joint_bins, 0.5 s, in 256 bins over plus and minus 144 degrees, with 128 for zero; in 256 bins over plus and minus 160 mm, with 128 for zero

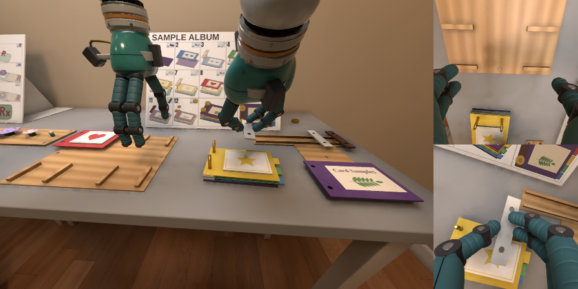R joints 93 45 -83 125 -131 92 0, 464 -78 80, 59 -9 -80, 14 -97 21, 12, tips 0 -15 145, 12 11 146, -12 16 147. L joints 86 47 -64 95 86 -94 -123, 483 114 78, -2 0 -100, 99 -14 -2, 116, tips 0 68 145, 12 -66 147, -12 -66 147. Torso joints 472. Base. Head -3 30. Camera 198 -5 188, 87 -4 -50, -5 -100 0

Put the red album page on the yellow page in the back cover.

129 116 128 124 129 133 134 0 128 128 128 128 128 128 128 128 128 125 137 129 122 129 130 113 236 128 128 128 128 128 128 128 128 128 128 128 128 128 128 128
